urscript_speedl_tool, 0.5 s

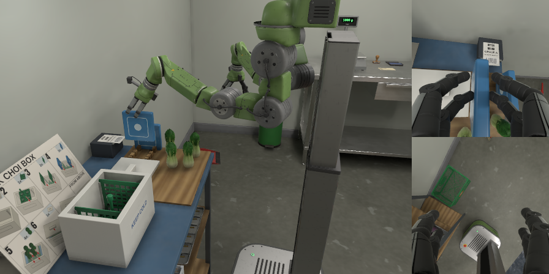R 152 573 1722, -7 99 13, 93 1 37, 126, tips 18 -74 147, 18 74 147, -18 74 147, -18 -74 147. L -310 499 1290, -54 81 23, 19 -15 97, 33, tips 18 25 146, 18 -24 147, -18 -17 147, -18 21 148. Base. Camera 759, 0 44 90, 100 1 0

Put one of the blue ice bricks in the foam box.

speedl(in_tool([-0.001, 0.000, -0.001, 0.00, 0.00, 0.00]), a=5) # right
rq_move(0) # right
set_thumb([0.000, 0.000, 0.000]) # right
set_index([0.000, 0.000, 0.000]) # right
set_middle([0.000, 0.000, 0.000]) # right
set_ring([0.000, 0.000, 0.000]) # right
speedl(in_tool([0.023, -0.195, -0.112, 0.04, -0.01, 0.01]), a=5) # left
rq_move(188) # left
set_thumb([0.000, 0.000, 0.000]) # left
set_index([0.000, 0.000, 0.000]) # left
set_middle([0.000, 0.000, 0.000]) # left
set_ring([0.000, 0.000, 0.000]) # left
set_base([0.000, 0.000, 0.000])
